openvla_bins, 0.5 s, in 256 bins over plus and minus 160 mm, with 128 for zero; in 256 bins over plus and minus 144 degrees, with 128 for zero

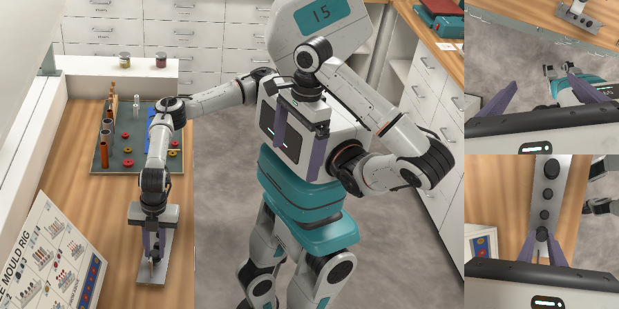R -215 271 1477, -7 80 60, 100 8 1, 28. L 141 9 1201, -7 80 60, -47 -56 69, 128. Base. Camera 1169, 7 -80 -60

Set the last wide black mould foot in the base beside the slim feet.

127 135 133 128 128 128 0 128 128 128 128 128 128 255 128 128 128
